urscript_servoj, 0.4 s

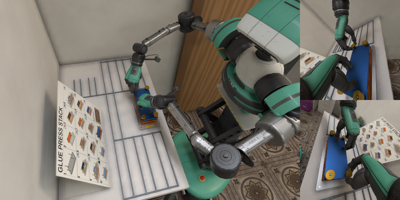R joints 56 69 -61 101 98 -53 -38, 485 -252 78, 0 0 -100, 51 86 0, 16, tips 13 31 124, 24 62 124, 7 63 124, -10 42 57, -22 41 51. L joints 80 22 -93 99 52 -45 33, 462 -119 74, 5 -9 -99, -57 82 -10, 38, tips 15 -20 123, 24 -73 125, 6 -73 126, -10 -40 66, -21 -39 59. Torso joints 264. Base. Camera 654 490 948, -20 -59 -78, -97 25 6
servoj([0.9842, 1.2060, -1.0660, 1.7641, 1.7042, -0.9277, -0.6671]) # right
rq_move(211) # right
set_thumb([0.013, 0.031, 0.124]) # right
set_index([0.024, 0.062, 0.124]) # right
set_middle([0.007, 0.063, 0.124]) # right
set_ring([-0.010, 0.042, 0.057]) # right
set_little([-0.022, 0.041, 0.051]) # right
servoj([1.3908, 0.3852, -1.6243, 1.7209, 0.9105, -0.7834, 0.5728]) # left
rq_move(155) # left
set_thumb([0.015, -0.020, 0.123]) # left
set_index([0.024, -0.073, 0.125]) # left
set_middle([0.006, -0.073, 0.126]) # left
set_ring([-0.010, -0.040, 0.066]) # left
set_little([-0.021, -0.039, 0.059]) # left
set_torso([0.264])
set_base([0.000, 0.000, 0.0000])

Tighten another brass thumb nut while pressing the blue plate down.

servoj([0.9581, 1.2785, -1.0999, 1.9708, 1.1812, -0.8056, 0.2162]) # right
rq_move(250) # right
set_thumb([0.021, 0.063, 0.110]) # right
set_index([0.022, 0.047, 0.119]) # right
set_middle([0.005, 0.049, 0.118]) # right
set_ring([-0.010, 0.043, 0.056]) # right
set_little([-0.021, 0.041, 0.051]) # right
servoj([1.3725, 0.3831, -1.6319, 1.7095, 0.8863, -0.7636, 0.5791]) # left
rq_move(159) # left
set_thumb([0.017, -0.022, 0.125]) # left
set_ring([-0.010, -0.041, 0.066]) # left
